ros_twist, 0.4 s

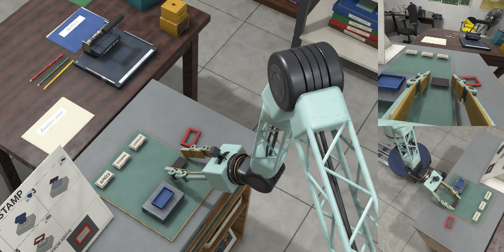R 824 -412 47, 82 0 -57, 0 -100 0, 74. Camera 253 371 1538, 34 -49 -80, -83 -57 0

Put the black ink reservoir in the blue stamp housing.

twist: {linear: {x: 0.000, y: 0.000, z: 0.000}, angular: {x: 0.00, y: 0.00, z: 0.00}}
gripper: {position: 0.055}
